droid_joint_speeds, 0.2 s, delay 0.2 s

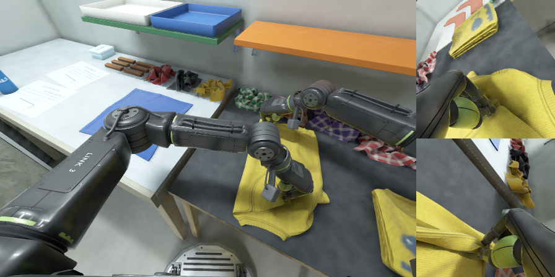R joints 82 53 -87 92 82 -47 -21, 579 -231 27, 23 -15 -96, 57 82 0, 0, tips 13 40 125, 16 55 127, 7 45 62, -10 43 55, -22 42 51. L joints 80 -3 -91 97 82 -52 -3, 283 -219 23, -1 -3 -100, 21 98 -3, 0, tips 12 -46 123, 21 -44 123, 3 -53 128, -13 -47 122, -28 -49 109. Torso joints 328. Base. Camera 101 -1 473, 66 1 -75, 2 -100 0

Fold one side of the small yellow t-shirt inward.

[0.00, 0.03, 0.01, 0.01, 0.02, -0.01, -0.03, 0.85, 0.002, -0.057, 0.008, -0.005, 0.074, 0.009, 0.000, -0.013, 0.004, 0.001, -0.002, 0.017, 0.000, -0.001, 0.014, 0.01, 0.00, 0.01, 0.01, 0.00, -0.01, 0.01, 0.76, -0.004, 0.093, 0.012, 0.002, -0.058, 0.005, 0.004, -0.047, -0.001, 0.000, -0.013, -0.001, 0.004, -0.035, -0.004, 0.000, 0.000, 0.000, 0.00]
